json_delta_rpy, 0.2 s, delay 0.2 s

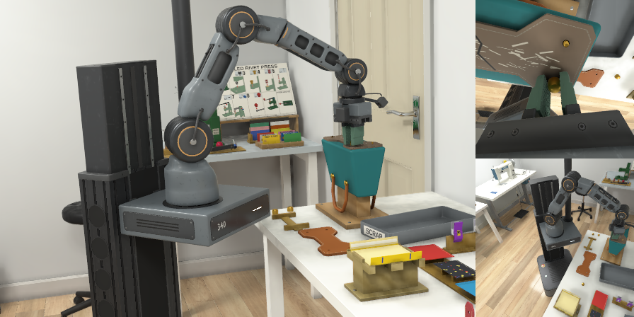R 369 338 239, 1 0 -100, 93 -36 1, 18. Base. Camera 1114 -1376 543, -54 82 -18, 84 54 -6

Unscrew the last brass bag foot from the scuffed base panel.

{"arm": {"position": {"x": 0.3, "y": 0.0, "z": 0.1}, "rotation": {"roll": -0.2, "pitch": 0.1, "yaw": 25.7}, "grip": 0.00}}
